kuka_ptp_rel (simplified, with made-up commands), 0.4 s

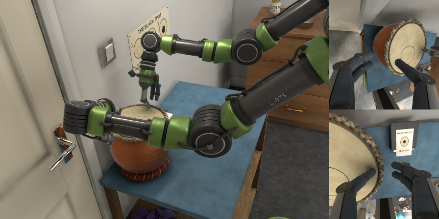R joints -12 44 54 34 -89 104, 707 -39 983, 2 -8 -100, 0 -100 8, 33, tips 0 -27 146, 12 24 146, -12 24 146. L joints 15 41 60 66 -104 85, 706 229 1038, 14 -40 -90, -7 -91 40, 46, tips 0 32 145, 12 -31 147, -12 -31 147. Torso joints 704. Base. Camera 166 861 1684, 39 -72 -58, -90 -42 -8

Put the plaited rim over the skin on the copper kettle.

R: PTP_REL {A1 2.43, A2 -1.73, A3 2.77, A4 8.91, A5 0.24, A6 -1.73}
R: GRIP(52.6)
R: SET_thumb({thumb_x 0.0, thumb_y -9.2, thumb_z -1.4})
R: SET_index({index_x 0.0, index_y 6.6, index_z -0.1})
R: SET_middle({middle_x 0.0, middle_y 6.9, middle_z 0.1})
L: PTP_REL {A1 -1.86, A2 0.22, A3 -1.46, A4 -0.33, A5 1.35, A6 1.36}
